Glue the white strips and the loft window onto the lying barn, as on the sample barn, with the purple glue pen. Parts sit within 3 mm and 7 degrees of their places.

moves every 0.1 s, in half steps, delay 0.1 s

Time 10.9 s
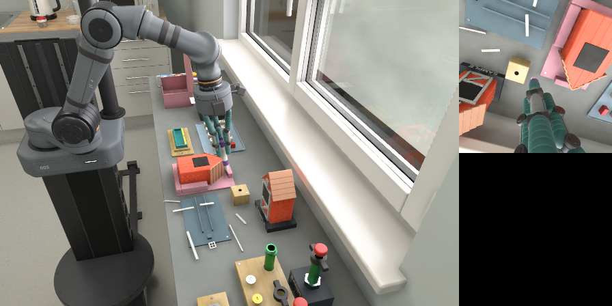C536 R494639450518598493405519525015e429551449

R416498546490500478500
R422502543492500479500
R430504537493502483500
R452512524495502490500
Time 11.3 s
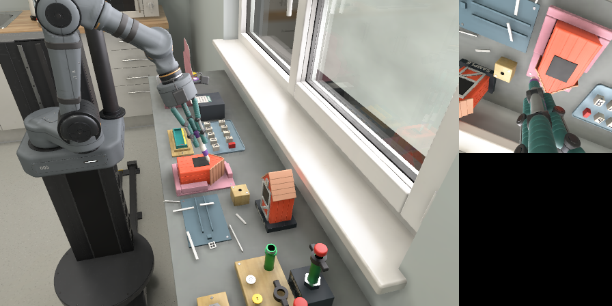C536 R477638460536592486411539523015e404544450

R475516513498502496500e491500495
R490512505
hold
hold
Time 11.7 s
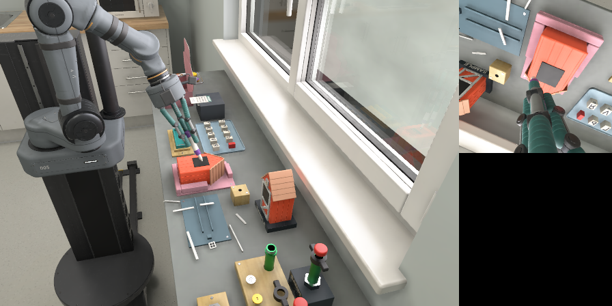C536 R472641463540591485412542523015e399544449

hold
R501502501
R501506501497500500500
R503510503
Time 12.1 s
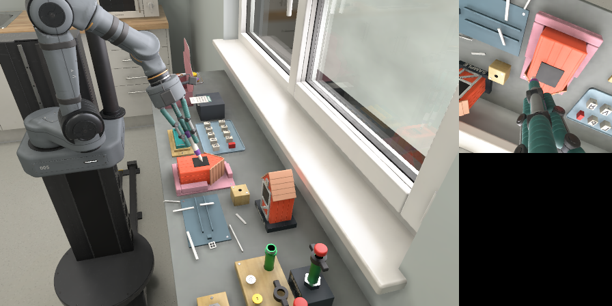C536 R472641463539591485412542523015e399544449

R503512503
R500510500
R499510499
R500510500
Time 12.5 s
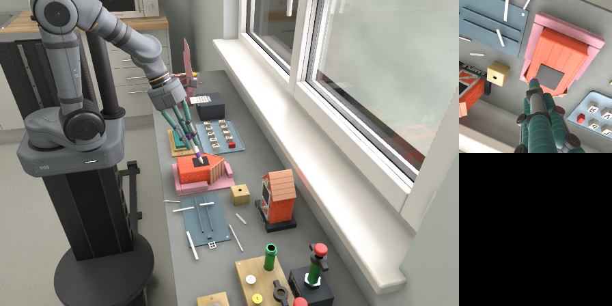C536 R472643463539591484412542523015e401544451

R500510500
R500508500
R500506500
R500506500
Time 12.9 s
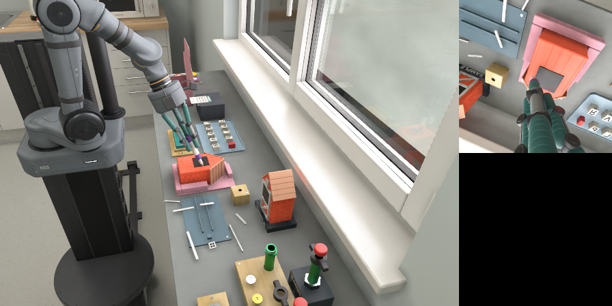C536 R472645463539591484412542523015e402544452

hold
R500502500e505502494
R500502500
R499504499
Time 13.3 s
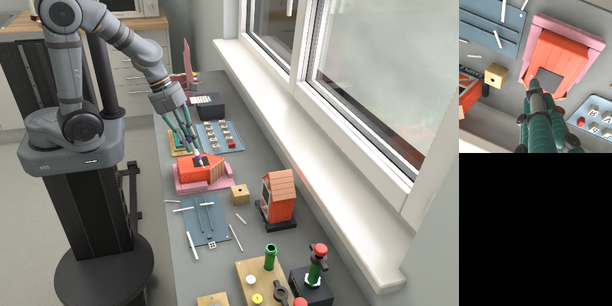C536 R472646463539591484412542522015e403544451

R500504500
hold
hold
R501504499
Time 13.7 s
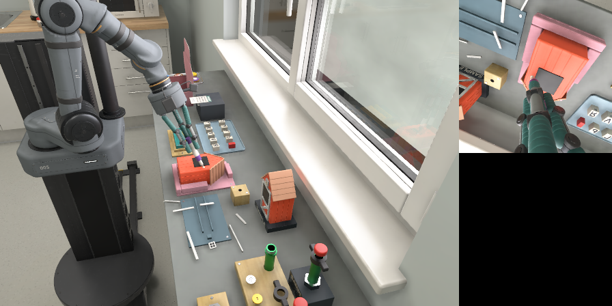C536 R472647463539591484412542523016e403544451

hold
R500506500
hold
R500506500
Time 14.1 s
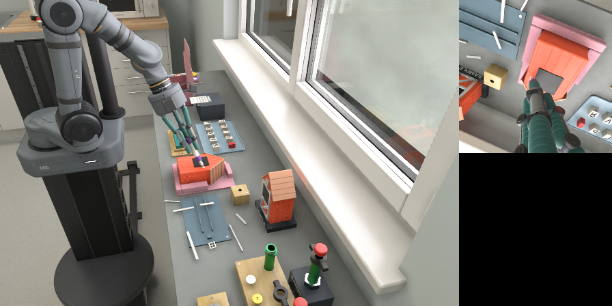C536 R472647463539590484412542523016e404544451

R503506500
R503506500
R500500500
hold
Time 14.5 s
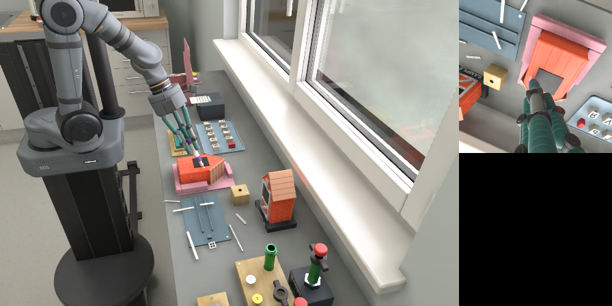C536 R472648463540590484412542522016e404544452

R501500499
hold
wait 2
R503496503
R509490505
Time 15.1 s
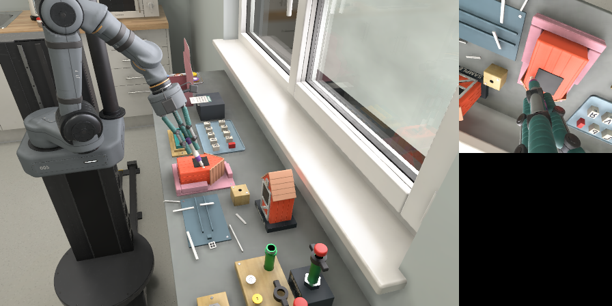C536 R472647463539591484412542523016e404544451

R526488510
R538490515
R527498518
R508506521
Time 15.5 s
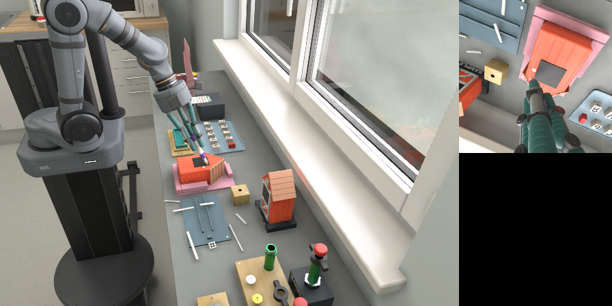C536 R477645465539591484412542523016e407545453

R498508514
R498510506501498499500
R500502503
R503492503
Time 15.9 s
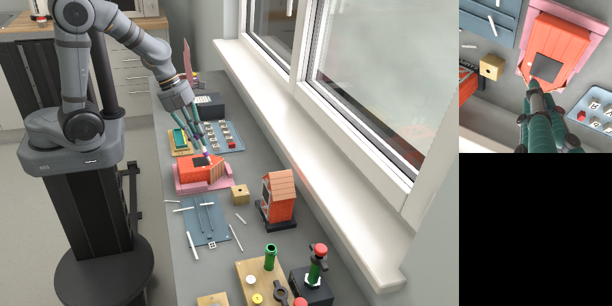C536 R478647468540590484412542522016e409545455

R506490511
R510492519
R513498522
R511506521
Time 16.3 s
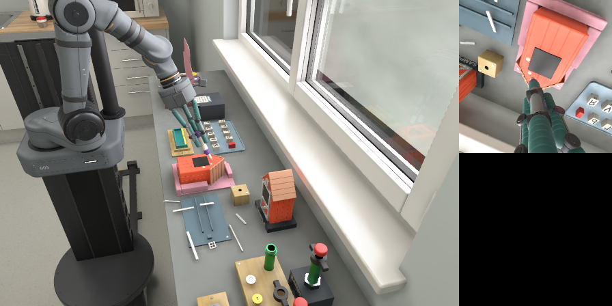C536 R479645471540591485412542522016e409545456

R509510514
R505510507
R499502501
R496492502
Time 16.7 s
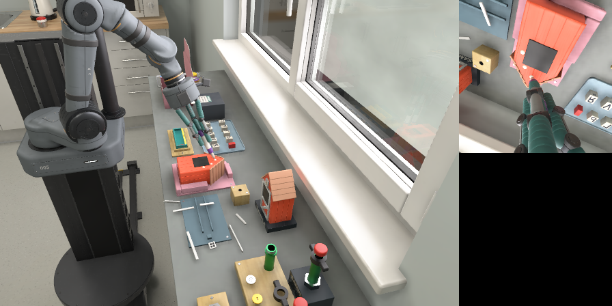C536 R481647474539591485412542522016e412546459

R489488506
R482490511
R478498513
R481506512
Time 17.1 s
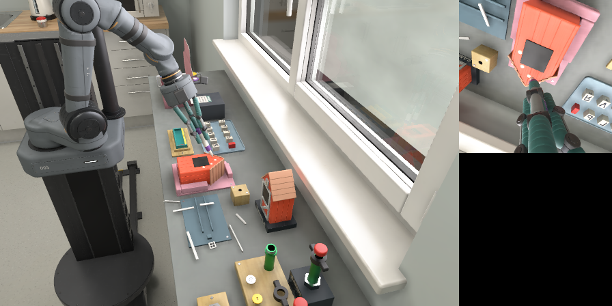C536 R479645475540590485412542522016e410545458

R486512509
R493512505
R499504501
R499492504
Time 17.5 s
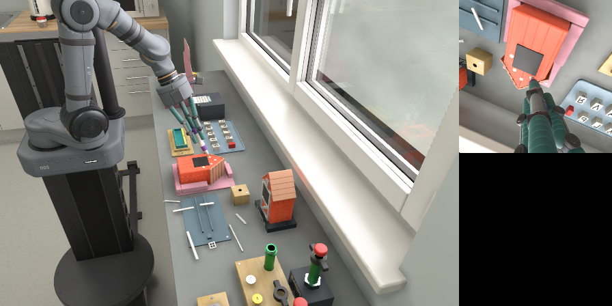C536 R476647477540590485412542522016e410545459

R496488510
R491490513
R473498506
R459506495
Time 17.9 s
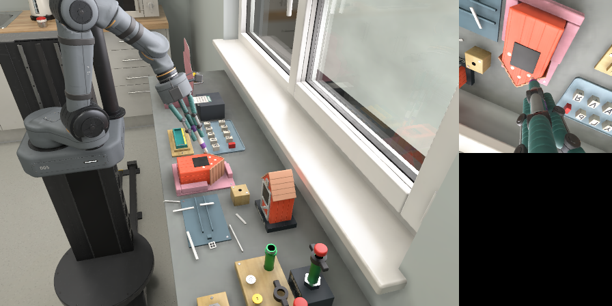C536 R475645479540591485412542522016e409545459

R468512493
R484512497
R493504499
R490492496
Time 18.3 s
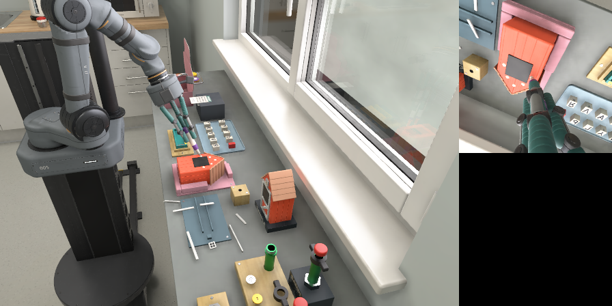C536 R468647478540590485412542522016e406544458

R471488490
R454490483
R467498476e481500467
R493508472e497500479
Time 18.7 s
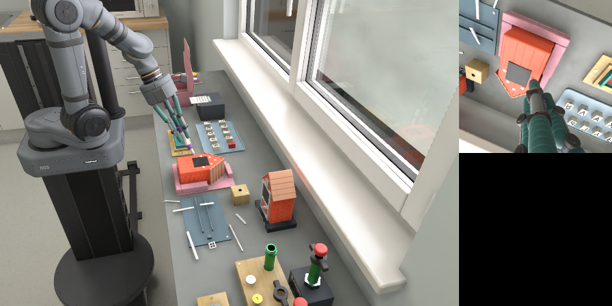C536 R462645476540590485412543522016e400544453

R504514477e504502493
R504512493
R500506500
hold
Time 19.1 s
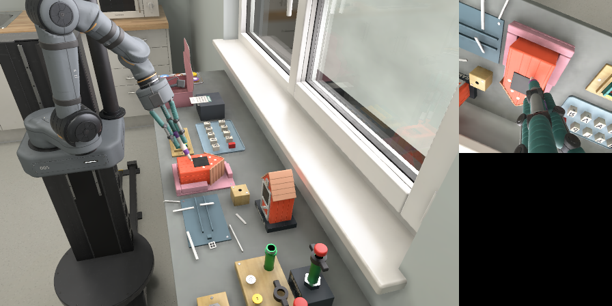C536 R462647472540591485412542522016e401544450

hold
R499496499
R496490502
R489488506
